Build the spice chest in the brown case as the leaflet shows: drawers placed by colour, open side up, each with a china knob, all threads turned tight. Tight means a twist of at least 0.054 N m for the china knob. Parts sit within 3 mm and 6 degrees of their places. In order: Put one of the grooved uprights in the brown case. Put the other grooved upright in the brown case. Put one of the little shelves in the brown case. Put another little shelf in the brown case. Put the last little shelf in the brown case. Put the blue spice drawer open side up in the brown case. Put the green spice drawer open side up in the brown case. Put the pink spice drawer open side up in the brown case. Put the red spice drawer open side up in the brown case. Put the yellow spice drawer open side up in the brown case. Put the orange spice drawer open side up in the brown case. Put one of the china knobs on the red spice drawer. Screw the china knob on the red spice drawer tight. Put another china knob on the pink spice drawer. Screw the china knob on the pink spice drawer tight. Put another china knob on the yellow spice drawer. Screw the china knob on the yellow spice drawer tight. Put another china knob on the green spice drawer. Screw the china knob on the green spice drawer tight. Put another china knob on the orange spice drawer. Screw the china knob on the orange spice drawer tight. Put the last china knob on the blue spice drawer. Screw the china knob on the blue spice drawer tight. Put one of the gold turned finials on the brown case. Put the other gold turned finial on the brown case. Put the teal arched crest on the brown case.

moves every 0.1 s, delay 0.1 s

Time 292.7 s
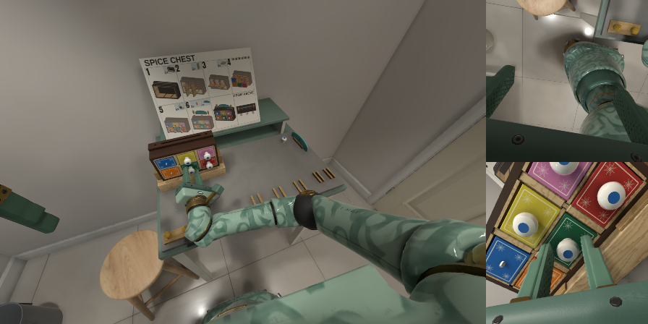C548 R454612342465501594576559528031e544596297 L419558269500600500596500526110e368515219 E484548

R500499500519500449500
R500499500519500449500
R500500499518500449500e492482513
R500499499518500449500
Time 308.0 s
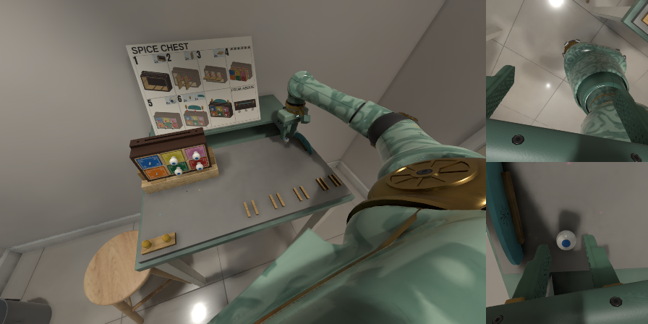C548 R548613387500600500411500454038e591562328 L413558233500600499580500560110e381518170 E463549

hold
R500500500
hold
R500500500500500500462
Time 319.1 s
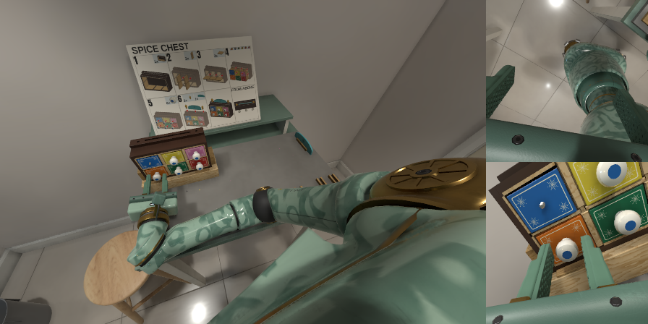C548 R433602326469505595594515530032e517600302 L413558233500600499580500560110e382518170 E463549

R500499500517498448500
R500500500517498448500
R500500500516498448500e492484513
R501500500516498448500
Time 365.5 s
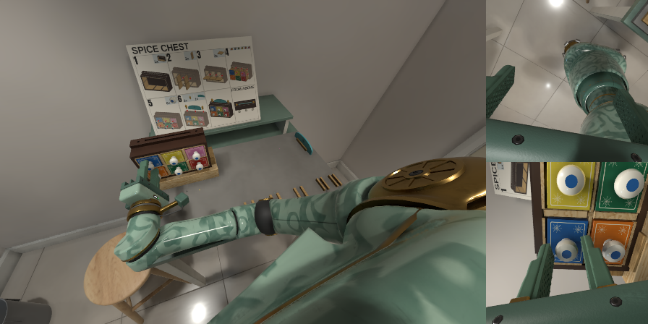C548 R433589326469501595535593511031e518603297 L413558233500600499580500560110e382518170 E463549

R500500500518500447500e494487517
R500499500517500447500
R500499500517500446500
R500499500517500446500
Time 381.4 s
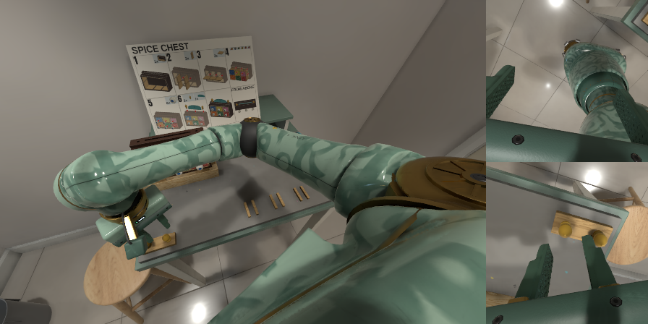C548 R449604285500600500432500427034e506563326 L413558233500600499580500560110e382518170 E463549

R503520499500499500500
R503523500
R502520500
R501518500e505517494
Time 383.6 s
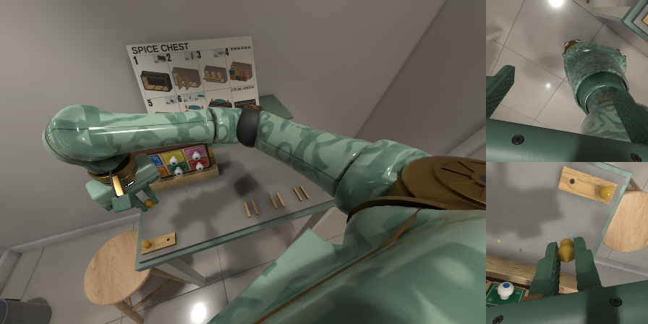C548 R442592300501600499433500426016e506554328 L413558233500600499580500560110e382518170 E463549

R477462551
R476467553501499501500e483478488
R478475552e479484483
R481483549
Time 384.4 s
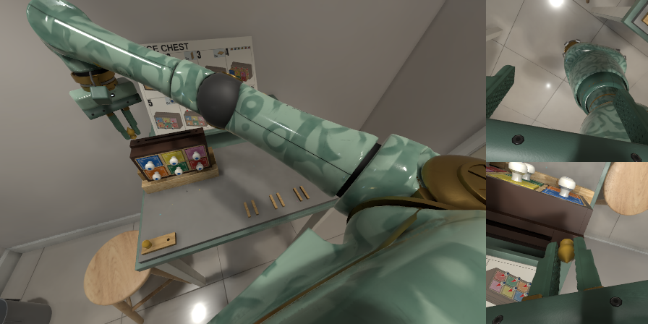C548 R425571339499600498433498425016e492536318 L413558233500600499580501560110e382518170 E463549

hold
hold
R500505500500501500500
R500510500501501500500
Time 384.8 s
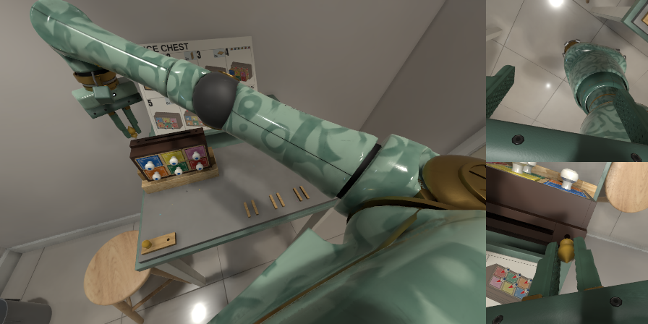C548 R425571340499600499433499425016e491535317 L413558233500600499580500560110e382518170 E463549

R500511500
R501508500
R501504500
hold
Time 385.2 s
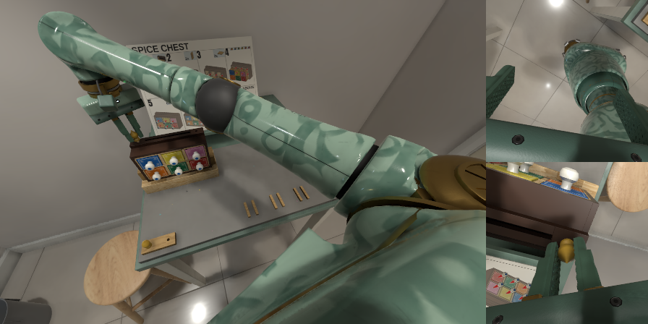C548 R425575340499600500433500426016e492538318 L413558233500600499580500560110e382518170 E463549

hold
hold
R500502499
R500504499
hold
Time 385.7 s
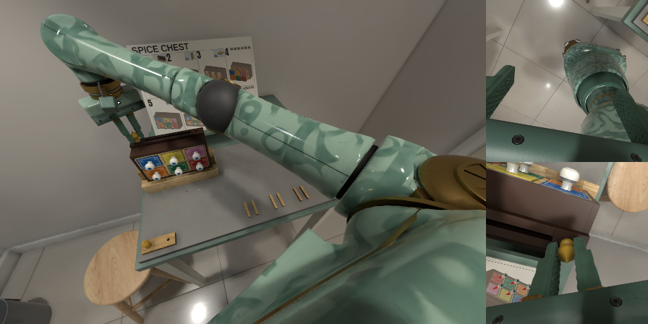C548 R424576340499600500433500426016e492539318 L413558233500600499580500560110e381518170 E463549

R501500500500500500514
hold
hold
R500500500
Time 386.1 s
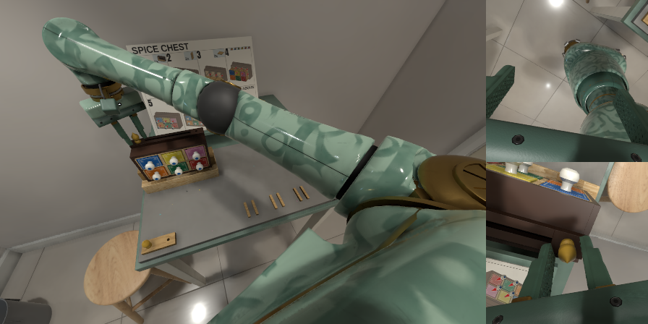C548 R425577340500600500433500426030e492539318 L413558233500600499580500560110e382518170 E463549

hold
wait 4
R500499499
hold
hold
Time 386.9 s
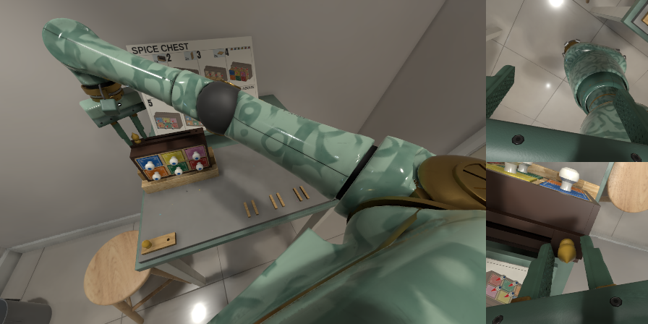C548 R424577340500600500433500426030e492539318 L413558233500600499580500560110e382518170 E463549

hold
R501487500
R501476499
R505478495
R509490489500500500504
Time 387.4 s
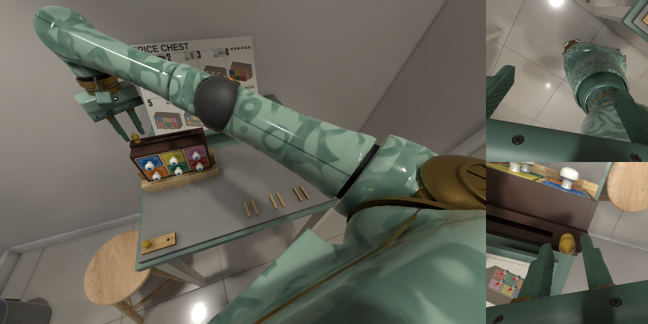C548 R424572340499600500433500426030e491536317 L413558233500600499580500560110e382518170 E463549

R514503478
R517514464500501500500e525515524
R518523452
R516529446499500499500
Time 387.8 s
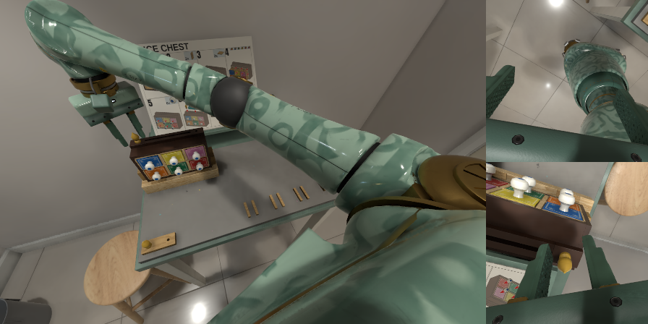C549 R429572331499600501432500426034e499540325 L413558233500600499580500560110e382518170 E463549

R513532444
R510533444e500523497
R508534444e495525492
R506534445e492524488
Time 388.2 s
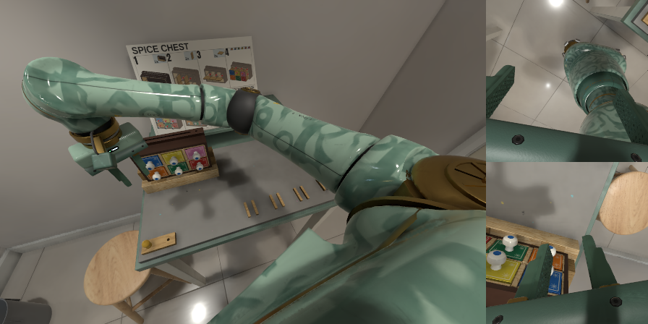C548 R435585308499600501432500426034e503548328 L413558233500600499580500560110e382518170 E463549

R505532450e491522486
R504531456e491522486
R503525468e493519488
R502519478
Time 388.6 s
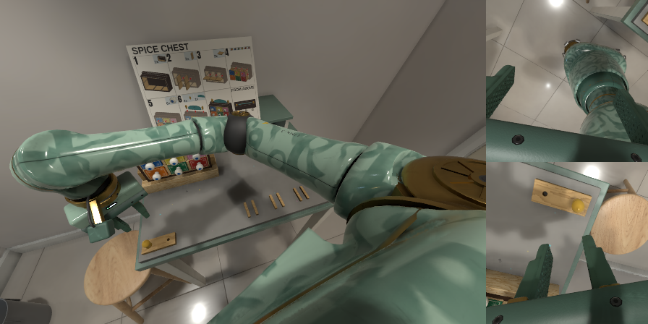C548 R437599287500600501432500426034e499558322 L413558233500600499580500560110e381518170 E463548

R501510488
hold
R500500500
hold
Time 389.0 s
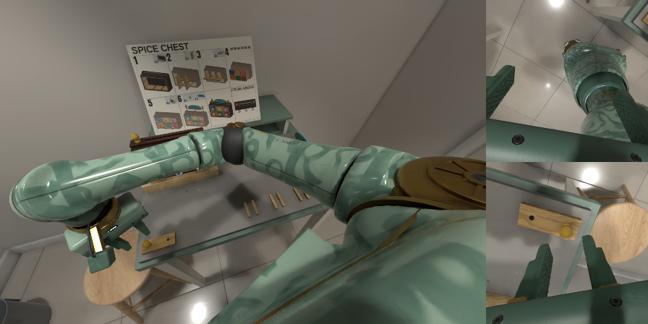C548 R437604281500600500432500426034e498561319 L413558233500600499580500560110e382518170 E463549

hold
hold
R501509499
R502519499
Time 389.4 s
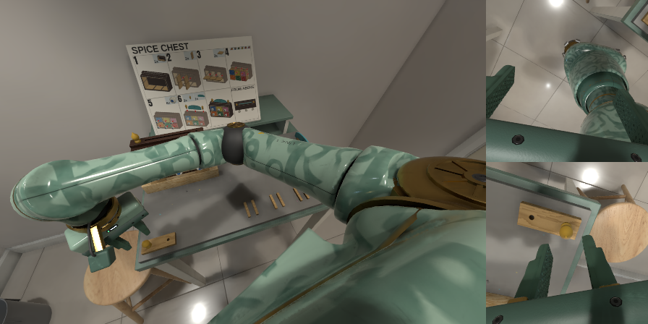C548 R437604281500600500433500426034e498561319 L413558233500600499580500560110e382518170 E463549

R502522500501500500500
R501519500
R500517500e503515494
R500516500500500500500e503515494
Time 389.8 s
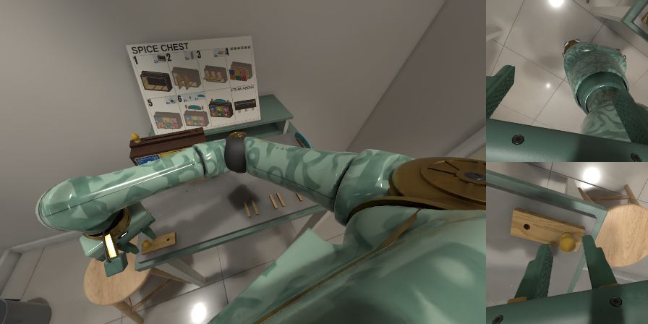C548 R438613281500600501433501426034e499567318 L413558233500600499580500560110e382518170 E463549

R501510500
hold
hold
hold
R500499500500500500466
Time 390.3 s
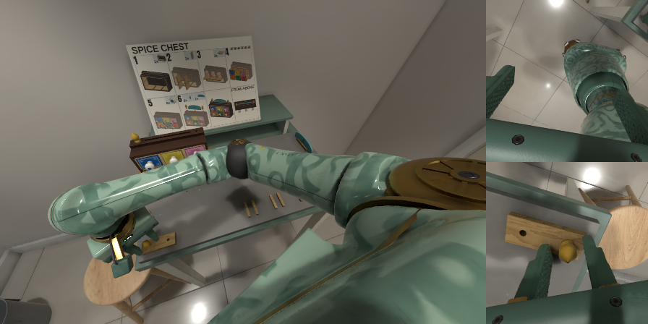C548 R438617281500600501433501426034e500571317 L413558233500600499580500560110e382518170 E463549

hold
hold
hold
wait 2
R501488502
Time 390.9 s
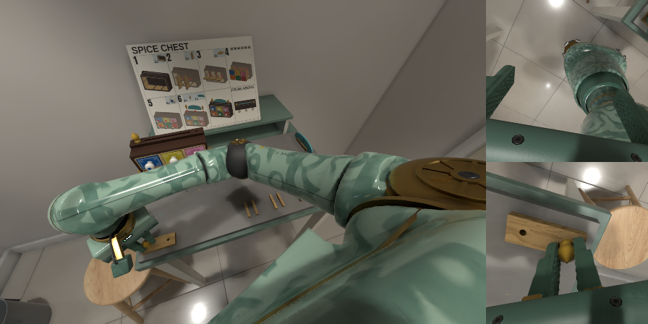C548 R438617281500600501433501426016e500571317 L413558233500600499580500560110e382518170 E463549

R503475506
R508463519
R514458531e514470525
R518456541e521469528
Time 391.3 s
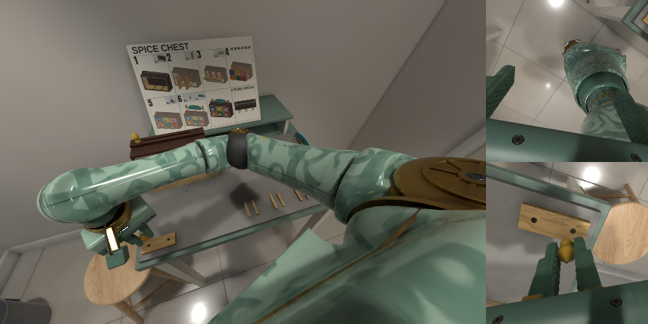C548 R439608285500600501433501426016e501564321 L413558233500600499580500560110e382518170 E463549

R519455547e526468529
R520457550e528469526
R521460552e530472523
R522463555500500500500
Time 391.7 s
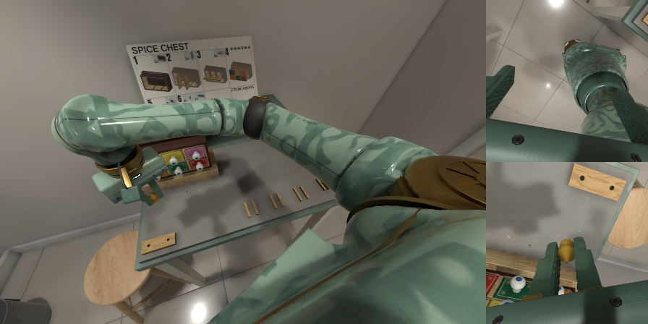C548 R447589303500600501433500426016e511551333 L413558233500600499580500560110e382518170 E463549

R522467557
R522471560
R522475560
R521483556
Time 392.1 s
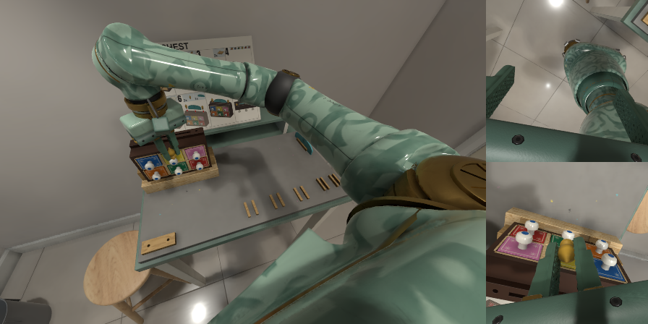C548 R455577324499600500433500426016e525541340 L413558233500600499580500560110e382518170 E463549

R519490551
R514497540
R509501528
R505503515
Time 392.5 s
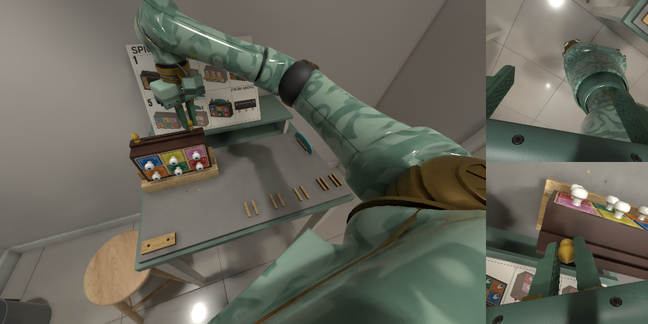C548 R463570348499600500433499426016e532539342 L413558233500600499580500560110e381518170 E463549

R502501504500500500500
hold
R500500499
hold
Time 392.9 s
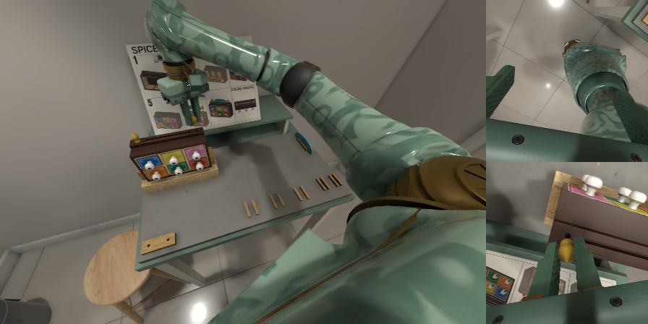C548 R465571352499600500433500426016e533539342 L413558233500600499580500560110e382518170 E463549

R500502499
R500504498499500500500
R500506498
R501507499
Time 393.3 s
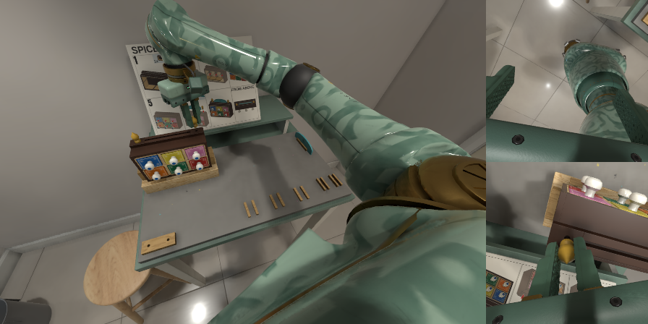C548 R465572352500600499433499426016e533540342 L413558233500600499580500560110e382518170 E463549

R501507499
R501506500
R500503500
hold
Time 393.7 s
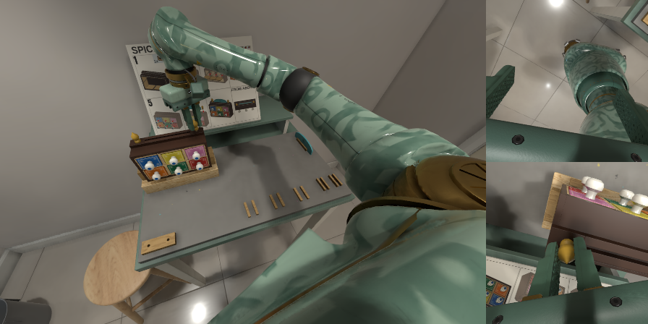C548 R465575352499600499433499426016e533542342 L413558233500600499580500560110e382518170 E463549

hold
hold
R501502499
R501503499
R501503499
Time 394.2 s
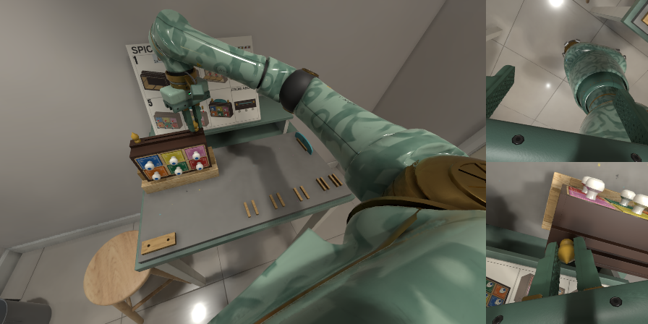C548 R465576352499600499433499426016e533543342 L413558233500600499580500560110e382518170 E463549

R500501499500500500514
hold
hold
hold
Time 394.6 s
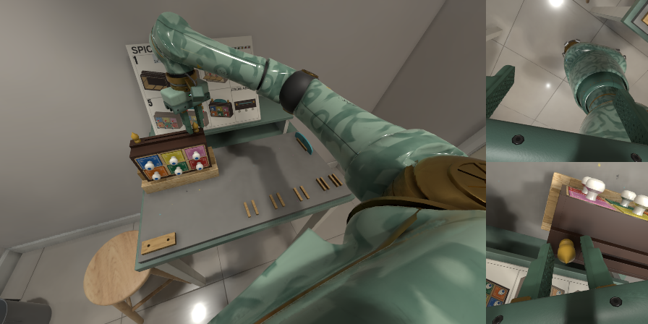C548 R465577352499600499433499426030e533543342 L413558233500600499580500560110e382518170 E463549

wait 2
R501486500
R502473500500499500500
R506472502500494500500
R514482505500487500500e511484502
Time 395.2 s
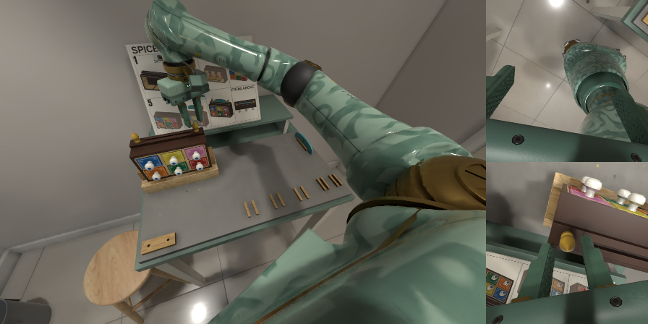C548 R465570352499600499434499425030e533539342 L413558233500600499580500560110e382518170 E463549

R527492510500479500500e526490504
R540499514500473500500e538497505
R547506517500469500500e543505504
R549510518500467500500e545508501
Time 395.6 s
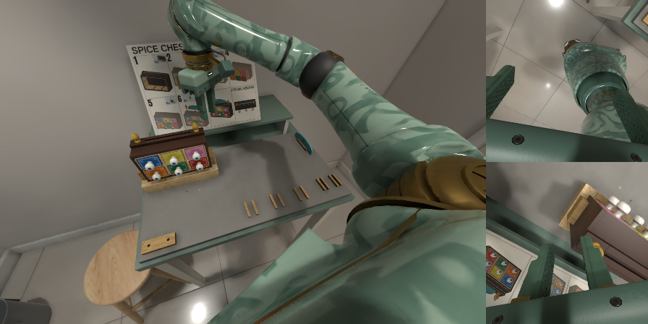C548 R475567356499600500457499410030e544535344 L413558233500600499580500560110e382518170 E463548

R548512518500467499500
R548514518500467499500
R546515518500466499500e537514494
R545515519500466500500
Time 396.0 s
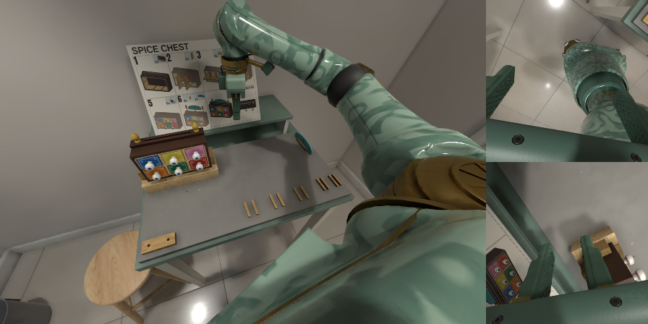C548 R498573365500600499510499401030e561541343 L413558233500600499580500560110e381518170 E463549

R545515519501466500500
R544516518501467499500
R544516518501467499500
R543516519500467499500
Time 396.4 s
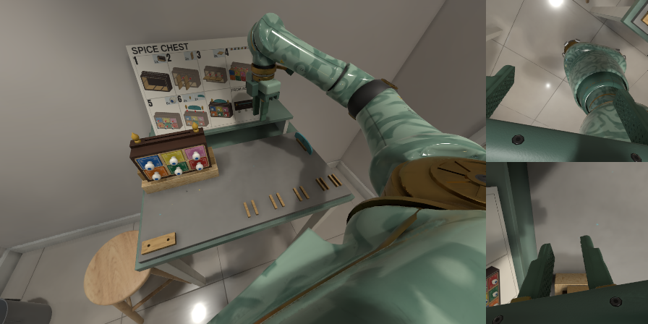C548 R517580373500600500556500417030e576547340 L413558233500600499580500560110e381518170 E463549

R544517519500466499500
R544518519500466500500
R544519520500466500500
R544519520501466499500e513516489
